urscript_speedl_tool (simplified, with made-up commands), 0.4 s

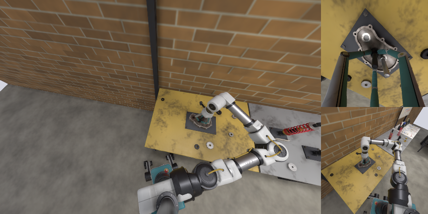R 335 865 306, 0 100 0, 100 0 -1, 20, tips 0 -16 199, 14 8 199, -14 9 199. Base. Camera 925, 0 90 44, 100 1 0

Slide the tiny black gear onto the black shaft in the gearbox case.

speedl(in_tool([0.000, 0.001, 0.002, 0.00, 0.00, 0.00]), a=5)
rq_move(216)
set_thumb([0.000, -0.013, 0.001])
set_index([0.015, 0.008, 0.002])
set_middle([-0.014, 0.009, 0.002])
set_base([0.000, 0.000, 0.000])
